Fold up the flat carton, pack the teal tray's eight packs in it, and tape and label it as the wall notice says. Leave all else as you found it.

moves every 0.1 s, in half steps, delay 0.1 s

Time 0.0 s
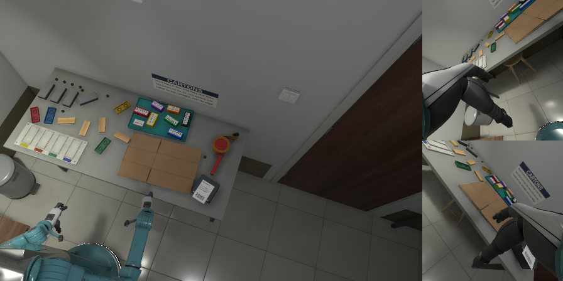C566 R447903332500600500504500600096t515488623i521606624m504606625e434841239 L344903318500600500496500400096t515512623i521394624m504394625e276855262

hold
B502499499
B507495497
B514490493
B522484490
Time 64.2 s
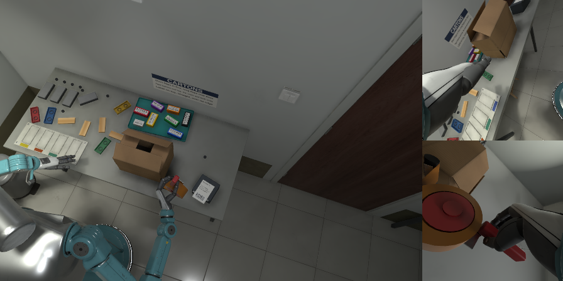C566 R481852352557500582419483556016t515530624i521561625m504562625e451840232 L332888375490599493421488440030t555396574i527356596m504346602e248849344

R500540500e494542502 L500542500e501548502
R500540500e493542501 L500540500e501548502
R500538500e493542501 L500540500e501548502
R500538500e493542501 L499540498e501548502
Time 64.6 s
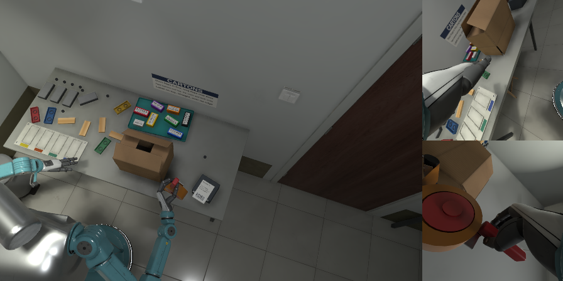C566 R481861352557500582419483556016t515530624i521561625m504562625e450849232 L332896375490599493421488440030t555396574i527356596m504346602e248859344

R500538500e493542501 L499540498e501548502
R499532498e493540501 L500534500e501548504
R499520498e494532500 L500522500e502542506
R499508498e494520500 L500510500e503524503
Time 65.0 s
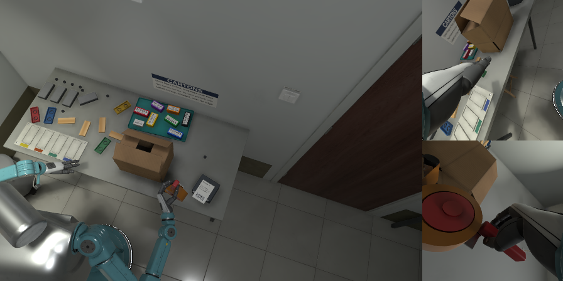C566 R481869352557500582419483556016t515530624i521561625m504562625e449858233 L332905375490599493421488440030t555396574i527356596m504346602e249869345

Le502508499
hold
hold
hold
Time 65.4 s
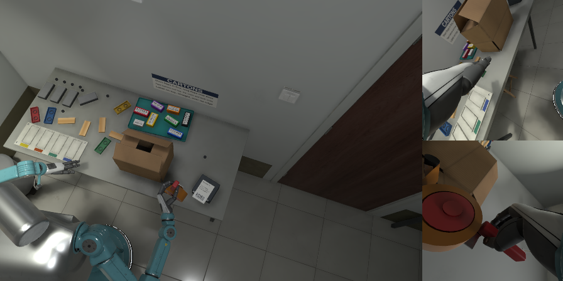C566 R481870351557500582419483556016t515530624i521561625m504562625e448860233 L332906375490599493421488440030t555396574i527356596m504346602e249872345

R484480512502492514500
R466458522504484529500 L504496502
R458448525505480533500 L534478515500494497500
R460450527505480533500 L569460531502488493500
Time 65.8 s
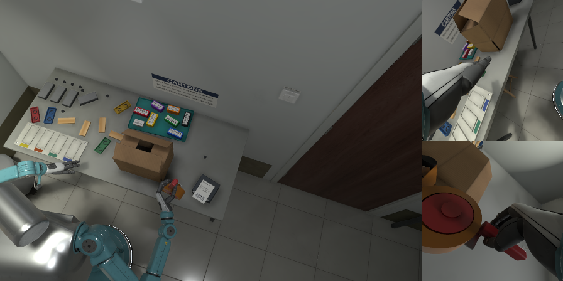C566 R476864354550505586418471549016t515530624i521561625m504562625e452857234 L333905375490599493421488439030t555396574i527356597m504346602e252873347

R461452526506478534500 L585450537505484493500
R461452526506478534500 L587448536508482493500
R458448528507480533500 L585448535511480491500
R455446531507480533500t503527490i499484494 L587448533512480490500
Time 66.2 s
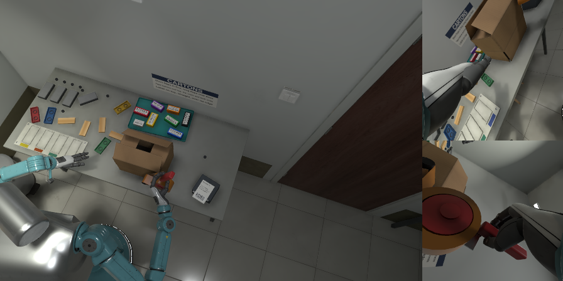C566 R468856360536512593420452537016t514530624i521561625m504562625e457854237 L348896382495600495428493431030t555396574i527356597m504346602e267874355

R452446533507478533500 L588452532516482488500
R451444535507478533500 L590458534521482487500
R449440536509480532500 L591468535525486486500
R446438539509478532500t505526490i500486494 L592476537529492485500
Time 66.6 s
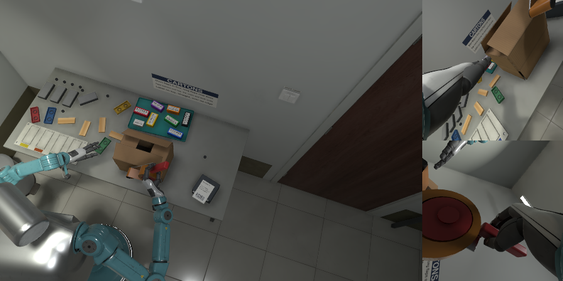C566 R457845367518514597430432523016t513530624i521560625m504562626e463855244 L368886390503600506438507422030t555396574i527356597m504346602e286872360

R440434544508480528500 L594488538530498482500
R435432551510482523500 L596500541530504482500e548494498
R432430553510484518500t508527491i498488496 L595510542524510482500
R432430556509486511500t509528490i498489496 L595514542520514483500
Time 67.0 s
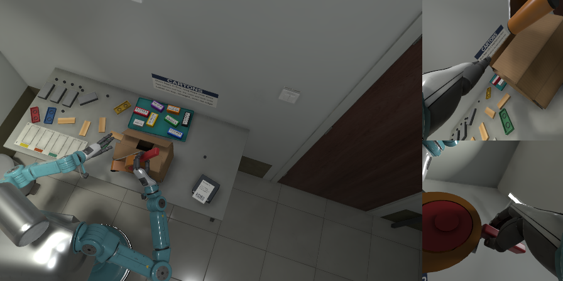C566 R444831376501509600443418508016t511529624i522558624m504562626e468860258 L388882399514596526443529424030t555396574i527356597m504346602e299870361

R431430557509492498500 L596516541511516482500e543470510
R432432559508498488500 L589514536505516485500e541450523
R436438558506504476500 L553508525502510490500e524462519
R441444554504508468500t509527490 L519504510
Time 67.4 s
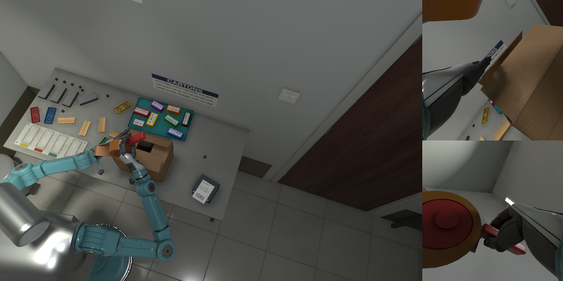C566 R429816389495503600443418500016t512529624i521559625m504562625e471864281 L409885407527591532439542433030t555396574i527356597m504346602e309864363

R447452546504510462500
R456458541504512462500m500491496
R465464536503514463500
R470468529501514462500m500492497
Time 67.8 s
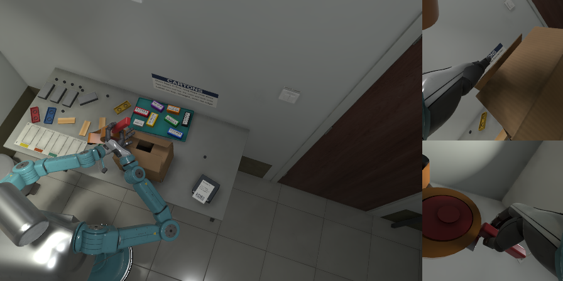C566 R418806399502501600424435502016t515529624i521560625m504561625e475853300 L411885409529590532439543434030t555396574i527356597m504346602e311862364

R470470526501514462500
R471470525503516463500
R471472522503516463500t504527490i499486495
R472472519503514463500
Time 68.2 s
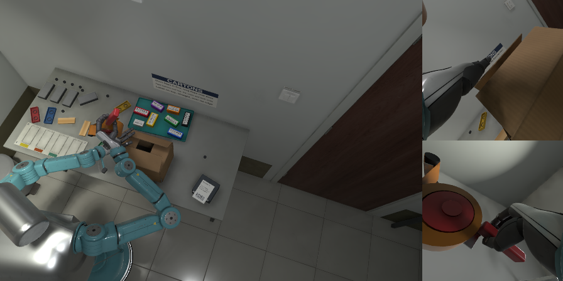C566 R412799405513498599410457511016t517529624i521561625m504561625e476841311 L411885409529590532439544434030t555396574i527356597m504346602e311862364

R472470516504514462500
R465468514506514464500
R449472512508512467500t501525490i500485494
R433482511509508468500
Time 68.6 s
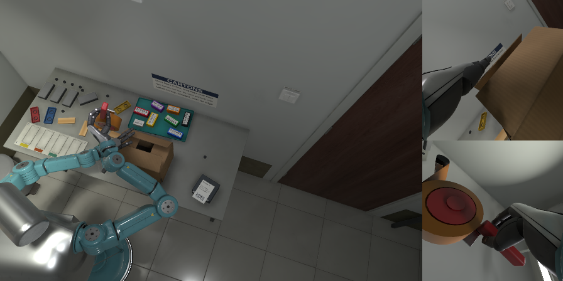C566 R406793409522490597404483520016t518530624i520562625m504560625e472832322 L411885409529590532439544434030t555396574i527356597m504346602e311862364

R422518514504502470500t500524491
R423554518495498470500
R434574525488498468500t499525490i500482493
R447576527484502466500
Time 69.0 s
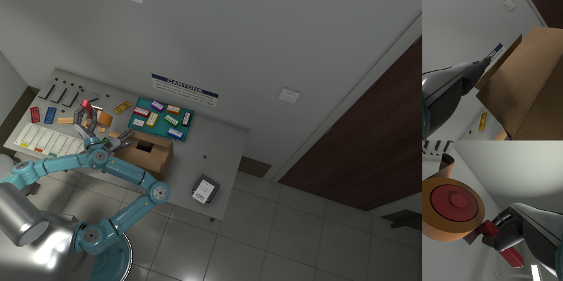C566 R391797412522483596403505523015t519531624i520563625m504561625e464830335 L411885409529590532439544434030t555396574i527356597m504346602e311862364

R457572527481504466500
R463568527481506466500t498526490m501492496
R465564527481506466500
R467562526481506466500
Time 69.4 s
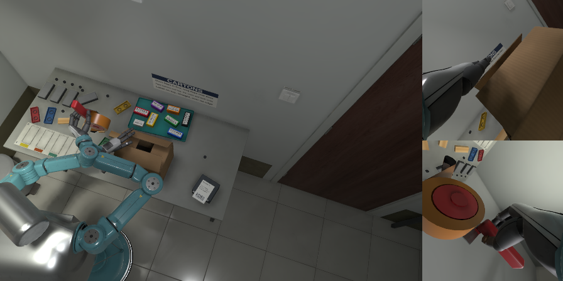C566 R381813418521490597408531523015t519531624i521563625m504560625e456829342 L411885409529590532439544434030t555396574i527356597m504346602e311862364

R470560526481508466500t496526490i499481493
R470560526481508466500i499480492
R471558525480508464500t495525490
R471558525480508464500t494525490
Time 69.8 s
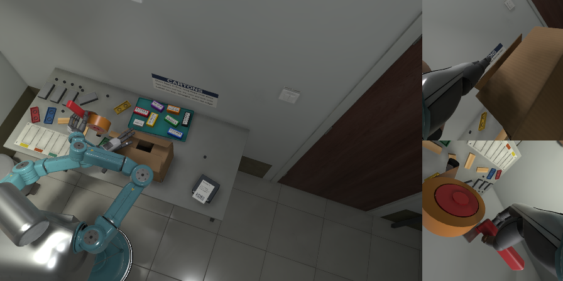C566 R374826424525498597420556522015t520532624i521563626m505560625e446826350 L411885409529590532439544434030t555396574i527356597m504346602e311862364

R471556525481508466500
R473552524483506468500
R483532514487504479500
R495510504495502491500t493525490
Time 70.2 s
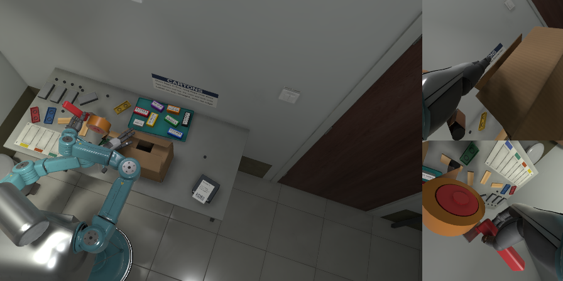C566 R369839429530504595437576517015t520532624i521564626m505560625e433823356 L411885409529590532439543434030t555396574i527356597m504346602e311862364

R502500499
Rt492525490
R497500500499500498500 L499504498
R491512502496500493500 L495524491e490500504
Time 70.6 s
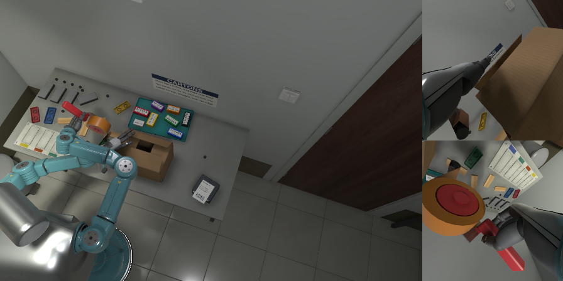C566 R368841430531505595440579516015t520532624i521564626m505560625e431823357 L411885409529590532439544434030t555396574i527356597m504346602e311862364

R485530505494502484500t491525490 L493546482e482498507
R478550508491502474500 L490558479e482496507
R472564508488502468500 L492558478e487498503
R472572508487500464500t490525490 L491560481e492510497
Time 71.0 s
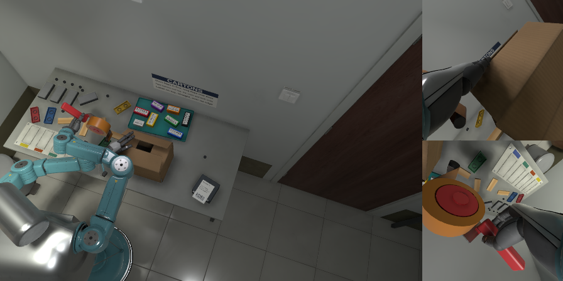C566 R365847431533505594449585513015t519532624i521564626m505561625e425824358 L410893406530590533439544434030t555395574i527355595m504346602e308862365

R474576507487500464500 L493556485t501501501e495520488
R481574506488500468500 L495552491e500522484
R487568503491500471500e453536501 L498550494i500503504m500499499e503520485
R498558501493500477500t490524490m500492497e472546498 L500546500i500505506e508516488
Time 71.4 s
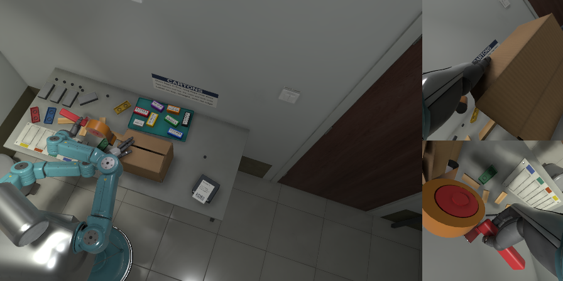C566 R360863433534505594471595506015t518532624i521564626m505561625e412828360 L409903403531589533439545434031t555396574i527353593m504346601e307865363

R506548498494500484500e488546495 L502540509m500500499e511508491
R510534496496500490500e498534494 L502530509t502502502i500506506m500501501
R509524498495500491500t489523490e499522496
R508512501491498484500e490508498 Lt503502502i499505505m501503503
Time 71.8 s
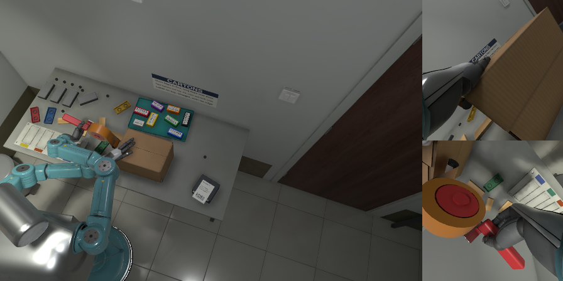C566 R360873432535504594482598502015t518532624i521564626m504561626e408837359 L410907403532589533440546434030t554395573i527355595m504344599e307867361

R504504502489498475500e479508497
R503498500489498472500 Lt503502502i499504504m501504504
R503500500488498471500
R505500503488498468500 Lt503503502i500503504
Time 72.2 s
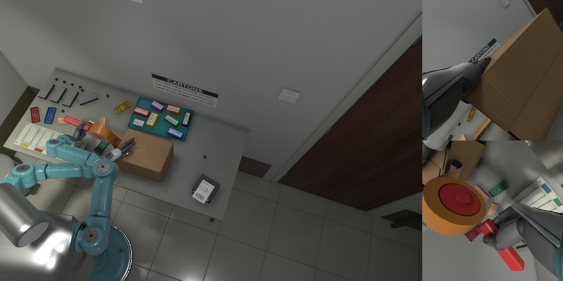C566 R361875432534505594496600496015t518533624i520565626m504561626e405839359 L410907403532589532440545434030t555396574i526356596m504346600e308867361

R504500502488498471500 Lt504503502
R506500500491500481500t487524489 Lt503502502m500504504
Li499504505
Lm499504505
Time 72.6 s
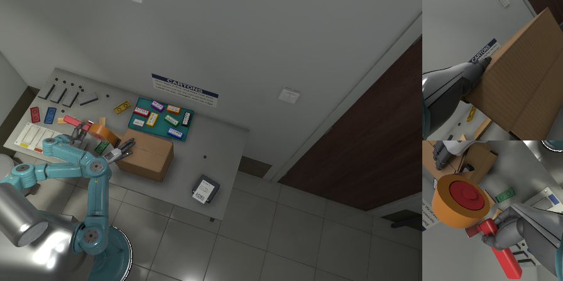C566 R360875432533506594513599490015t520533623i519566626m504560625e399838359 L410907403532589532440546434030t557397575i527356596m505346601e307867362

Li500505505m500503503
R507498502 Lt502502501m500503504
R508490503 Lm500504505
R508484506 Li499504505m500505506
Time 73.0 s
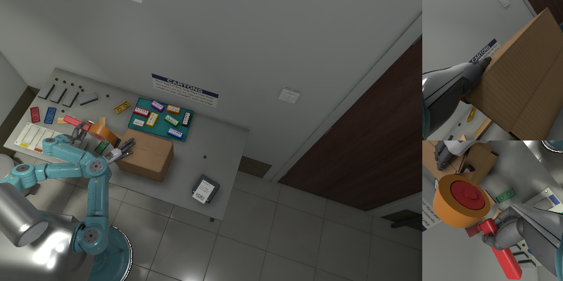C566 R361875432533506594513599489014t520533623i519566626m504560625e399837359 L410907404532589533440546435030t556396575i527357597m505346601e307867361

Lt501501501m499504505
R505500503t486523490i501476491 Lt503502501
R505512503
R506520500
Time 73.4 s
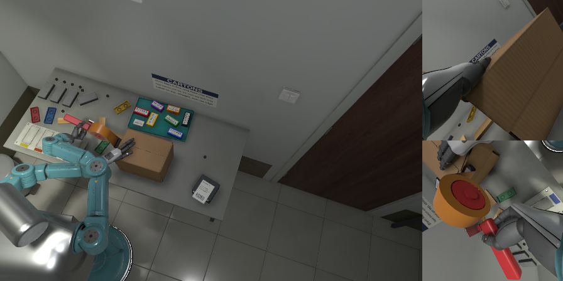C566 R361874433533506594513599490014t520533623i519566626m504560625e399837359 L410907404533589533440546435030t555396575i527357597m505346602e307867362

R506522500499500496500e496520495 Lt504502501i498503504
R506522500e496524495
R506522500e495522494 Li498505505m498504504
R504524502e495520494 Lt502501501i498507507
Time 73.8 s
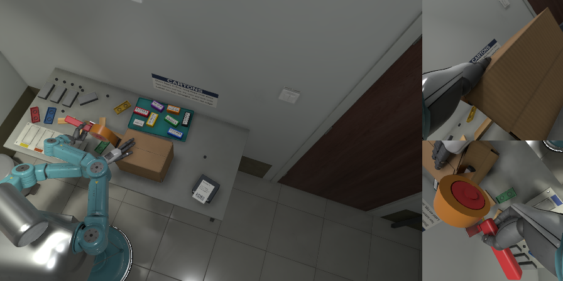C566 R361878433533505594514599490014t521533623i519566626m504560625e399840358 L410907404533589533440546435030t556396575i527356597m505346602e307867362

R504522502
R506522500 Li498503503
R507516502 Li499503503
R506512500499502498500 Lt501501500i500503503
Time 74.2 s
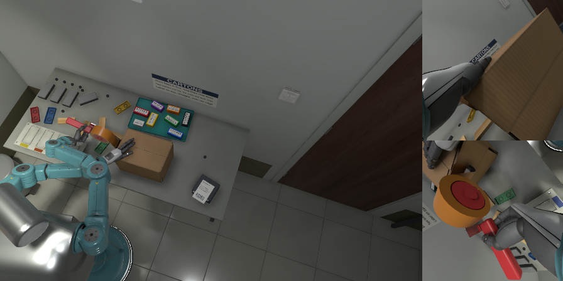C566 R361883433533505594514599490014t521533623i519566626m504560625e398844357 L410907403533589533440546435030t556396575i525357597m503347602e307867361

R504504502504502510500
R503498503508500525500 Lm500504505
R503496503509500532500 Lt501501501
R501494502510500533500i501474490m501491496 Lt503501501
